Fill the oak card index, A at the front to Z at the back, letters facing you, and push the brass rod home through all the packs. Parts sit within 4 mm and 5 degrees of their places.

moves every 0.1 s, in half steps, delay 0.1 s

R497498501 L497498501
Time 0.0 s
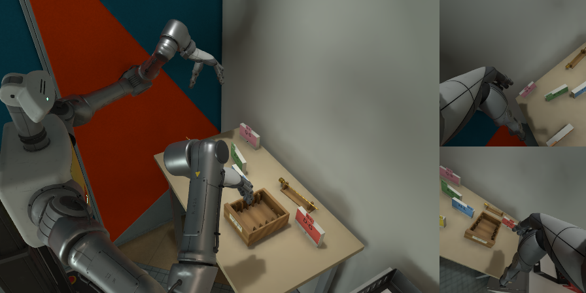C540 R508675408500600500591500541104t509490633i525612635m507613635r489613631e484658317 L490658543500600500409500459104t509510633i525388635m507387635r489387631e415670567

Li499500500m500502500
Li497500500m499521498r499511501
Li494500500m498547484r499545493
L496498499i493500500m500559458r500563468
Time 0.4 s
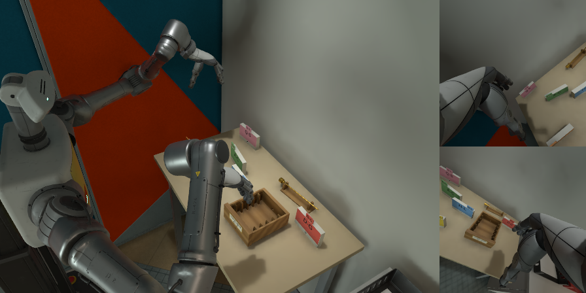C540 R508675408500600500591500541104t509490633i525612635m507613635r489613631e484658317 L490658543500600500409500459100t509510633i523387635m506400635r488394632e415670567

Lm501542454r501555443
Li497500500m502518466r502526449
Lm501504486
Lm500502493r500500492
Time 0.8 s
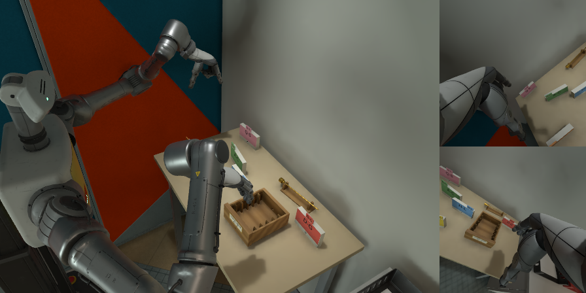C540 R508675408500600500591500541104t509490633i525612635m507613635r489613631e484658317 L490658543500600500409500459074t509510633i517388634m506452586r489457576e415670567

Lt501498501i500503501m500500495r500499498
Lt501494501i500507501
Lt501491501i500510501e494494504
L497496501t502490500i500510500
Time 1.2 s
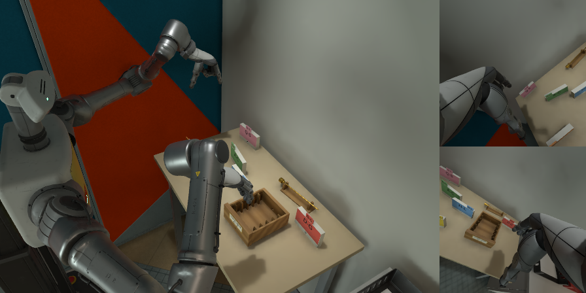C540 R508675408500600500591500541104t509490633i525612635m507613635r489613631e484658317 L490658543500600500409500459068t509507634i516394636m507453580r489456572e415670567

Lt501493500i500510500
Li500510500
Lt501498499i500511500
Lt501495500i500511500
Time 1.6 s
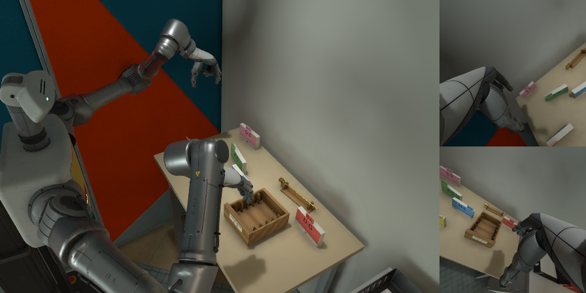C540 R508675408500600500591500541104t509490633i525612635m507613635r489613631e484658317 L490658543500600500409500459052t511498634i516407636m507453580r489456572e414668568

Lt502491500i500511500
Lt502490500i500511500
L494498500t502490500i500511500
Lt502490500i500511500
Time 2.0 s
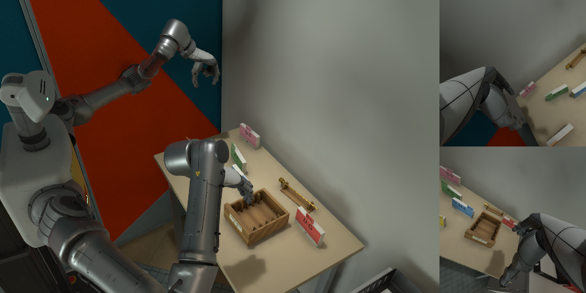C540 R508675408500600500591500541104t509490633i525612635m507613635r489613631e484658317 L490658543500600500409500459036t512489634i517420636m507453580r489456572e414669568

Lt501491500i500511500
Lt502492500i500506500
L498498499t501492500i500505500
Lt502490500
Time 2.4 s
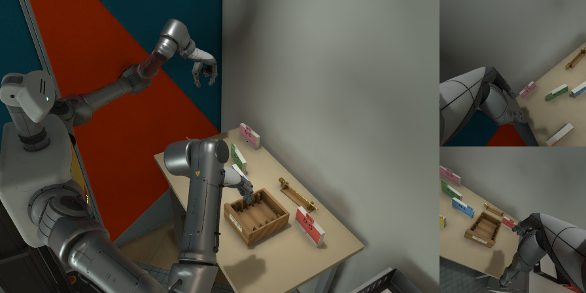C540 R508675408500600500591500541104t509490633i525612635m507613635r489613631e484658317 L490658543500600500409500459020t514478634i517431636m507453580r489456572e414669568

Lt502489500
Lt500496499i500506498r500500499 B501495500
Lt500501500i500501500 B504484500
R500500496 Lt500499500 B508470500
